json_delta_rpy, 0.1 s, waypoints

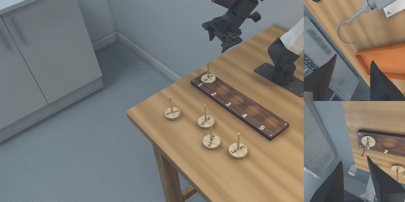R 207 -456 144, 38 -40 -83, -8 88 -46, 54. L 325 301 132, 55 -4 -83, -58 70 -42, 75. Camera 802 170 724, -33 -66 -68, -81 56 -15

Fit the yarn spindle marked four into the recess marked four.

{"right": {"position": {"x": 33.5, "y": 13.3, "z": -10.0}, "rotation": {"roll": 7.4, "pitch": -12.2, "yaw": -18.9}}}
